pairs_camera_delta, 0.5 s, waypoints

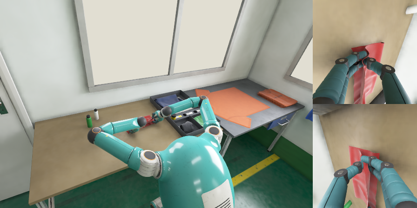R -26 131 1418, -45 33 83, 40 91 -15, 0, tips 0 -4 146, 12 -2 144, -12 6 148. L -205 194 1300, -44 32 84, -39 -91 14, 0, tips 0 1 144, 12 -4 147, -12 -4 147. Base. Camera 1727, 8 -83 -55

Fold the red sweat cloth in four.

R: position x=-3 y=-7 z=+1 rotation rx=-0.1 ry=+0.4 rz=+0.2 grip=+30 thumb thumb_x=+0 thumb_y=-19 thumb_z=+0 index index_x=+0 index_y=+24 index_z=+2 middle middle_x=+0 middle_y=+15 middle_z=-2 | L: position x=-3 y=-6 z=+1 rotation rx=+0.0 ry=-0.1 rz=+0.0 grip=+31 thumb thumb_x=+0 thumb_y=+22 thumb_z=+1 index index_x=+0 index_y=-19 index_z=-1 middle middle_x=+0 middle_y=-18 middle_z=+0 | base forward=+0 left=+0 turn_left=+0.0
